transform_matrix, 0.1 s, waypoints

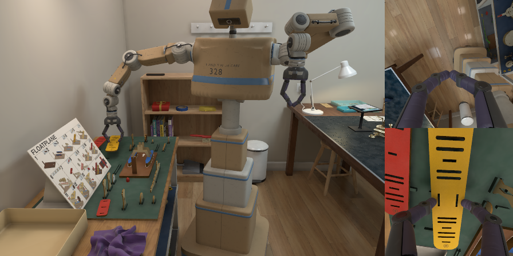R 194 -654 66, 5 1 -100, -48 88 -1, 44, tips 0 -31 146, 0 30 146. L 347 320 393, 0 0 -100, 0 -100 0, 0, tips 0 9 145, 0 -5 146. Base. Camera 1557 320 667, -90 -32 -31, -33 94 -1
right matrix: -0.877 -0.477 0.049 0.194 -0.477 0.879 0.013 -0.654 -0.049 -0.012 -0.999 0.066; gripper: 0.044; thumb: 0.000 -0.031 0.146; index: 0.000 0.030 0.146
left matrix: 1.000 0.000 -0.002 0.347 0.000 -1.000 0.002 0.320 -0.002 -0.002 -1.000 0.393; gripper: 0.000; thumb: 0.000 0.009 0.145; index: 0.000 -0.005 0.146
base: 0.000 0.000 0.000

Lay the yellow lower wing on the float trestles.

right matrix: -0.726 -0.686 0.037 0.213 -0.686 0.727 0.011 -0.616 -0.035 -0.017 -0.999 0.106; gripper: 0.029; thumb: 0.000 -0.013 0.141; index: 0.000 0.004 0.138
left matrix: 1.000 0.000 -0.001 0.347 0.000 -1.000 0.000 0.321 -0.001 0.000 -1.000 0.393; thumb: 0.000 0.006 0.144; index: 0.000 -0.001 0.144
base: 0.000 0.000 -0.001
